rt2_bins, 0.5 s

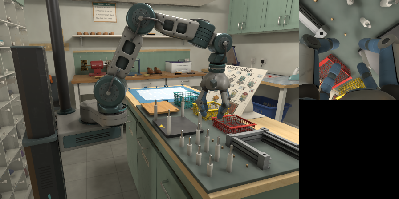R 461 -308 138, 1 3 -100, 5 100 4, 60, tips 0 -40 158, 39 0 158, 0 39 158, -39 0 157. Base. Camera -86 -868 391, 42 87 -26, 90 -43 -1

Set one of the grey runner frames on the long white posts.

0 172 95 116 127 128 200 159 128 128 128 128 128 128 128 128 128 128 128 128 128 128 128
